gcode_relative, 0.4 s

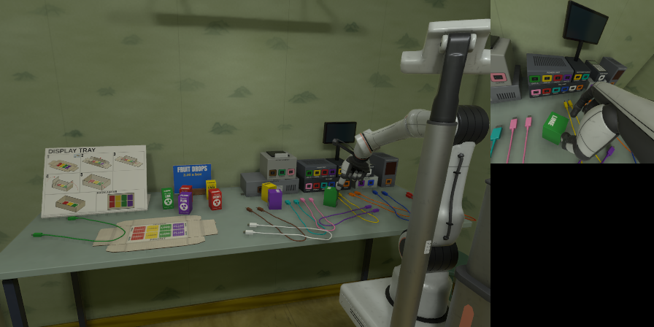R 606 -36 924, 20 25 -95, 77 -64 0, 23, tips 23 36 174, 23 97 170, 9 64 90, -15 60 80, -31 59 72. Base. Camera -563 670 1391, 94 -21 -27, -21 -98 1

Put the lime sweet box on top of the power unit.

G91 G1 X14.0 Y18.1 Z-16.7 A-0.3 B-0.4 C-0.1 S24.7
M100 (thumb) -0.1 -0.9 0.0
M100 (index) -0.1 1.2 -0.2
